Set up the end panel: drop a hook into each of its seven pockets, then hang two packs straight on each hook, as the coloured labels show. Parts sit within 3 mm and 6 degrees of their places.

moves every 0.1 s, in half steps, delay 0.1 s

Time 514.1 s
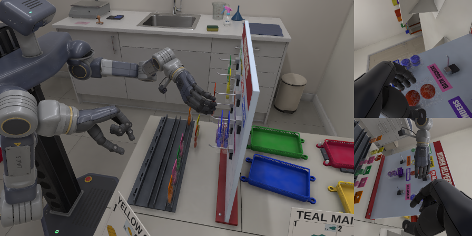C537 R467601359559580488548477585016t515525625i515568626m507544574r490541566l479539560e400635339 L528610414590538480522499598053t515488625i521419626m504420626r488420622l472421609e466627511

L525506497
L530502497t500497500
L531500496
L528500498
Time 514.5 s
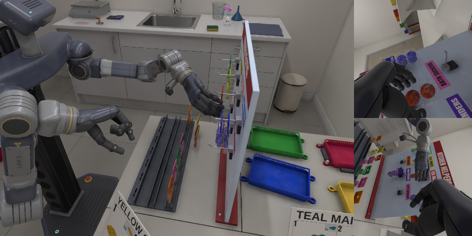C537 R467601359559580488548477585016t515525625i515568626m507544574r490541566l479539560e400635339 L535612412590538480523498597053t515487625i521419626m504420626r488420622l472421609e466626508

L518500500
L507500501
L499502503
hold
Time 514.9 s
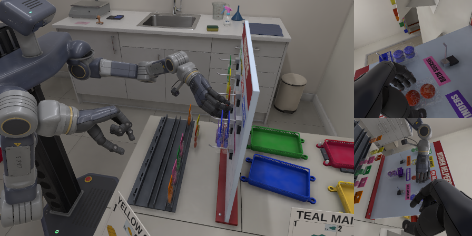C537 R467602359559580488548477585016t515525625i515568626m507544574r490541566l479539560e400635339 L540612411590538480523498597053t515488625i521419626m504420626r488420622l472421609e466625505

hold
hold
L499502503t500498500
Lt501500500i501500500m500501500r501500500
L498502501t500502500i500498500m500498500r500498500l500498500
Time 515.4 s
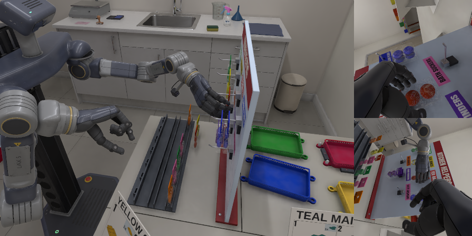C537 R467601359559580488548477585016t515525625i515568626m507544574r490541566l479539560e400635339 L540613411590538480523498597053t515488625i521419626m504420626r488420622l472421609e466626505

L495502503t500503500i500497500m500497500r500497500l500497500
L483502506t500504500i500495500m500495500r500495500l500495500
L467498509i500497500m500495500r500495500l501495500
L451498513m500497500
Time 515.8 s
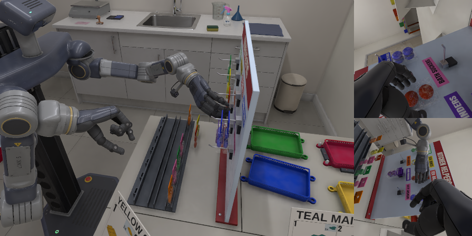C537 R467602359559580488548477585016t515525625i515568626m507544574r490541566l479539560e400635339 L538614412590538480523498597059t515491625i521416626m504417626r488417622l472417609e466627506

L440500518e499510534
L432512533l500498500
L431526549499502503500
L446544566499506503500
